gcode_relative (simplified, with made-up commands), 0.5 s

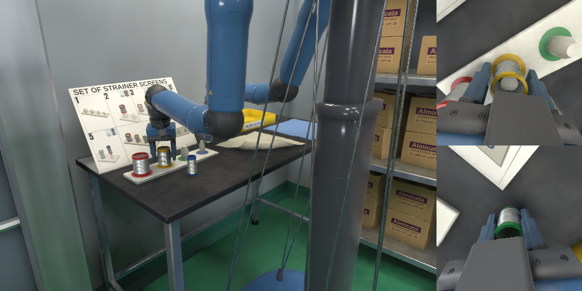R 536 -131 832, 11 13 -99, 76 -66 0, 38. L 442 167 846, 13 -11 -99, -66 -75 0, 59. Base. Camera -413 739 1223, 67 -67 -32, -71 -71 -2

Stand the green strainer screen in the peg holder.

T1 G91 G1 X-6.4 Y15.2 Z49.2 A0.0 B0.0 C1.5 S33.4
T2 G91 G1 X-11.3 Y5.0 Z47.2 A0.0 B0.0 C0.0 S53.7
